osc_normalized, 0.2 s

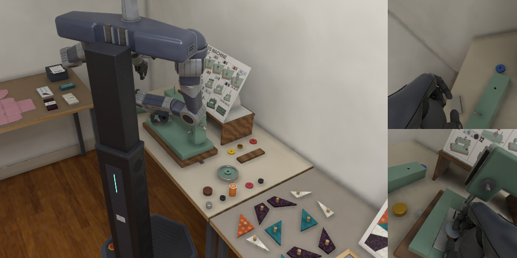R 351 119 840, 12 18 -98, 86 -50 1, 9, tips 17 28 107, 18 61 105, 7 43 74, -10 40 66, -21 39 60. L 500 303 991, 0 0 -100, -94 -34 0, 12, tips 17 -28 106, 18 -66 108, 6 -44 74, -10 -40 66, -22 -39 59. Base. Camera -1010 -775 1879, 74 37 -56, 46 -89 1

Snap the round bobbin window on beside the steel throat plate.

[0.005, 0.001, 0.051, 0.000, 0.000, 0.000, 0.69, 0.000, 0.000, 0.000, -0.004, 0.018, 0.010, 0.000, 0.000, 0.000, 0.000, 0.000, 0.000, 0.000, 0.000, 0.000, 0.006, -0.001, -0.003, 0.000, 0.000, 0.000, 0.75, 0.000, 0.000, 0.000, 0.000, 0.000, 0.000, 0.000, 0.000, 0.000, 0.000, 0.000, 0.000, 0.000, 0.000, 0.000, 0.000, 0.000, 0.000]
